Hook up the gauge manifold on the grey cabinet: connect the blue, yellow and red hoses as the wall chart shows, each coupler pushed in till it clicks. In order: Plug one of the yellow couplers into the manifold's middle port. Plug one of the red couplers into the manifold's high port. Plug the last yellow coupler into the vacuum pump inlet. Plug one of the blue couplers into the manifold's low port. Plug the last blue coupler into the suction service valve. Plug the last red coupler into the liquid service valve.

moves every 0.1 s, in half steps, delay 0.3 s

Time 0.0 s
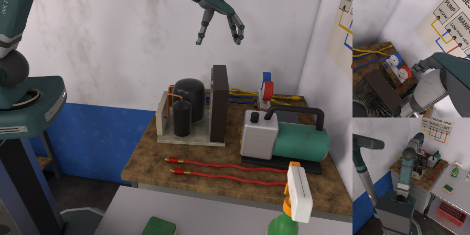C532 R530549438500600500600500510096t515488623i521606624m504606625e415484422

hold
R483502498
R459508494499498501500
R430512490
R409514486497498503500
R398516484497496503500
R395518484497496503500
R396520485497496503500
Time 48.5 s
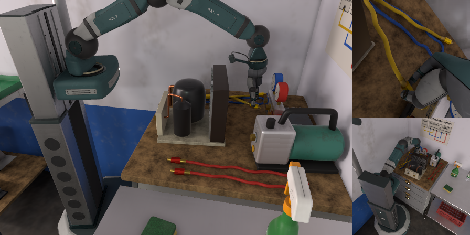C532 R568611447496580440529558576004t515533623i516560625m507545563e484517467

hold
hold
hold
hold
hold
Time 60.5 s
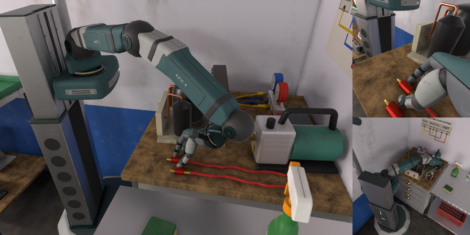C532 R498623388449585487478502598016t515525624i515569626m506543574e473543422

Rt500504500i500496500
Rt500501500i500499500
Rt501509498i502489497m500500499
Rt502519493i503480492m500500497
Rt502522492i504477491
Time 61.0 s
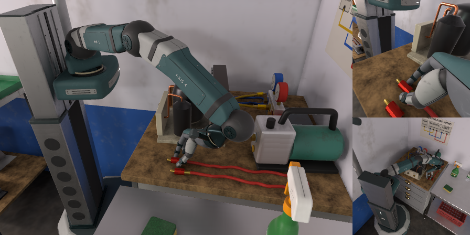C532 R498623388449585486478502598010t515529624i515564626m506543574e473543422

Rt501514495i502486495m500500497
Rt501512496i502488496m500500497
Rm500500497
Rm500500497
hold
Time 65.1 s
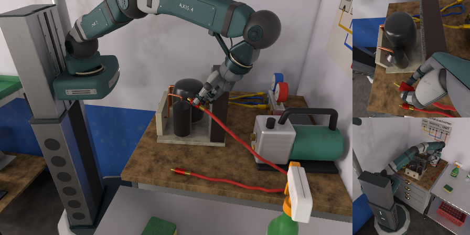C532 R514575396427566479536562569006t515532623i516560625m506546562e471516436

R517468538477516478500t504525490i503475488
R512474528479522478500t505528488i503473486
R509480520481526479500t506529487i504472485
R509482517484526479500
R508482515485526478500t508529487i504472486
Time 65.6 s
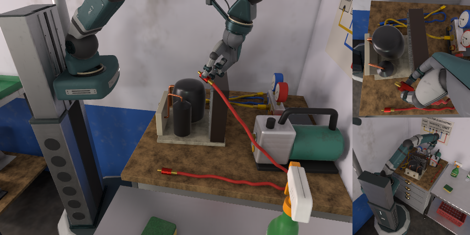C532 R520564408437573473554566553005t514533623i519559625m506546562e463499448

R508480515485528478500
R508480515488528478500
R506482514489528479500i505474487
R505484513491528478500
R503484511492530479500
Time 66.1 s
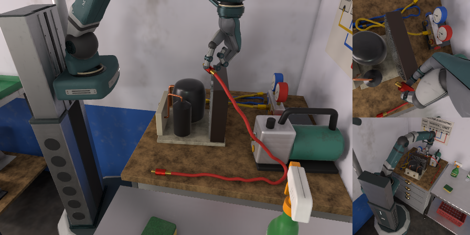C532 R522560412445581478576559528005t514532624i516559624m506546562e453490455

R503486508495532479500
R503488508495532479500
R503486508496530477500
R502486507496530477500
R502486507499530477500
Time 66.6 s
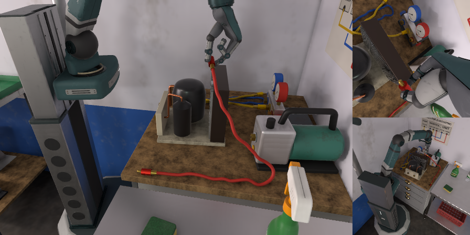C532 R524556415456589486590544501004t515533623i517558624m506546562e444484460

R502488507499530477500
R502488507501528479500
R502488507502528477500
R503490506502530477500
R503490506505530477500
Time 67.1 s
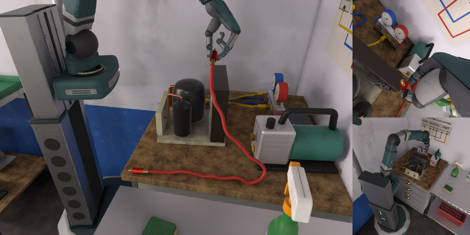C532 R525553418472596495594526476003t516534623i517558624m506546562e435479465

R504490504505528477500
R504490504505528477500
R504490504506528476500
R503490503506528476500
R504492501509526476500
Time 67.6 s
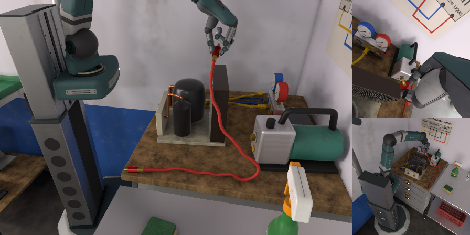C532 R527551420493600504588508453003t516534623i517558624m506546562e428477469

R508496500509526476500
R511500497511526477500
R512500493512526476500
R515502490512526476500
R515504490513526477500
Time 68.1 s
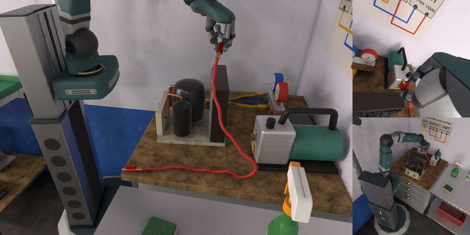C532 R530549420517598511574495433003t517534623i517558624m506546562e423476471

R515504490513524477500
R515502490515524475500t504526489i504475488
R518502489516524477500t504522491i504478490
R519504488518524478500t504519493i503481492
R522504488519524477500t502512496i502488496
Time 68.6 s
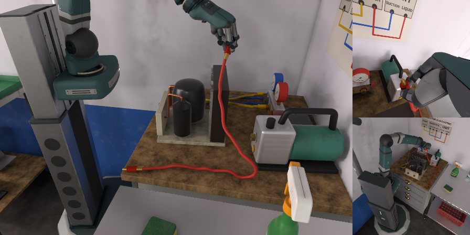C532 R535549418540590517555491417003t517535623i517558624m506546562e423476471

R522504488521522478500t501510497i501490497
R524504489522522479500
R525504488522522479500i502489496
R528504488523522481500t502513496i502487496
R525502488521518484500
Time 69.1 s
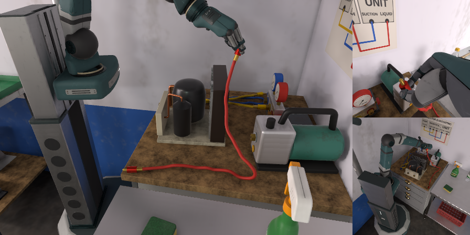C532 R542550416561576522536498407005t517533623i516559625m506546562e427477469

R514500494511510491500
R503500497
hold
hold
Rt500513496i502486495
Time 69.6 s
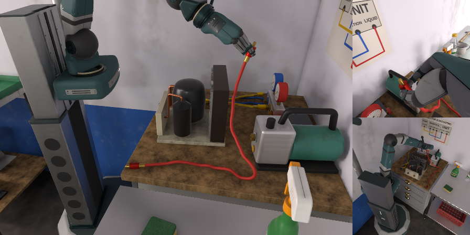C532 R547550414571566524525508403005t518533623i516560625m506546562e430478467

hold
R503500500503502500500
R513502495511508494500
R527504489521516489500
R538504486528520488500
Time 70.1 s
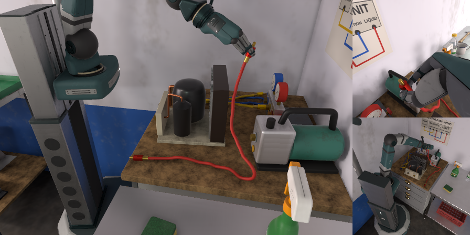C532 R547550414571566524524508403006t517532624i516560625m506546562e431478467

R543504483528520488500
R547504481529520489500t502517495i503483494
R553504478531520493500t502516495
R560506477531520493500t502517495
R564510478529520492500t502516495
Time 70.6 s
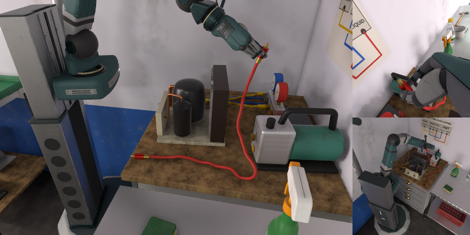C532 R557551410581553525510529405005t516533624i516560625m506546562e439481463

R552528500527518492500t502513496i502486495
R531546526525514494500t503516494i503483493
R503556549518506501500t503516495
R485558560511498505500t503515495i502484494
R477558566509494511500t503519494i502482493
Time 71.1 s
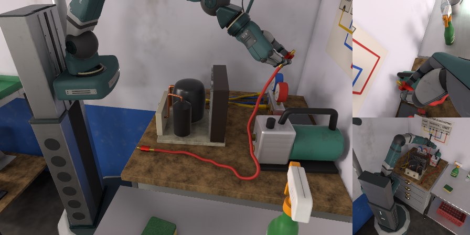C532 R571556409587542523497552415005t515533624i516560625m506546562e451487459

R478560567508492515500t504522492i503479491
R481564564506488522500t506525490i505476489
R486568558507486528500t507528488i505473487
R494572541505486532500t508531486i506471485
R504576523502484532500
